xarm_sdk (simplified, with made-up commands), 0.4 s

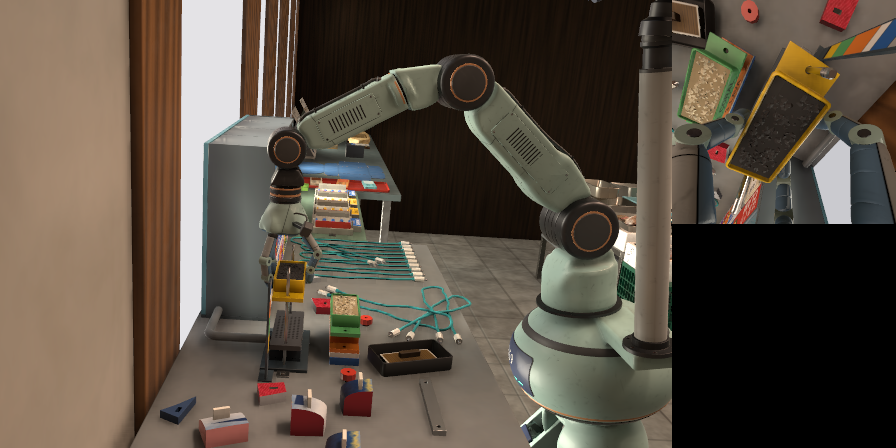R 548 55 160, -2 1 -100, 100 1 -2, 71, tips 0 -49 147, 36 20 146, -36 20 146. Base. Camera 468 1254 577, -1 -97 -25, -100 0 7
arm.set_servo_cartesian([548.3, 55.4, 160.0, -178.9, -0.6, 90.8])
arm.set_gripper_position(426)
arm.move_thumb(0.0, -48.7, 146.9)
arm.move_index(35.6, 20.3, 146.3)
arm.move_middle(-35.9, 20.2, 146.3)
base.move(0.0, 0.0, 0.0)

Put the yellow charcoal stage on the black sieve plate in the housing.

arm.set_servo_cartesian([547.8, 55.1, 89.3, -179.4, -0.5, 90.8])
arm.set_gripper_position(336)
arm.move_thumb(0.0, -34.6, 144.5)
arm.move_index(31.8, 12.1, 144.7)
arm.move_middle(-32.7, 11.7, 145.1)
base.move(-0.1, -0.2, 0.0)
